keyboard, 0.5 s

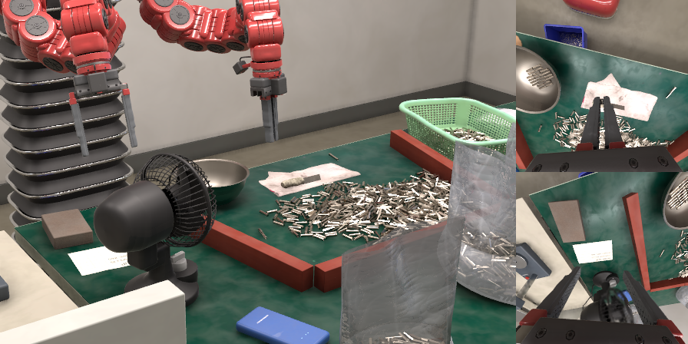R -276 561 1517, 19 92 -33, 96 -10 28, 80. L 35 650 1823, 8 99 -11, 60 4 80, 6. Camera 752, 0 37 93, 100 -1 0

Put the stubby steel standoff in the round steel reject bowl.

R> a1 L> a82 f19 s70 i2 e5 j1 x6
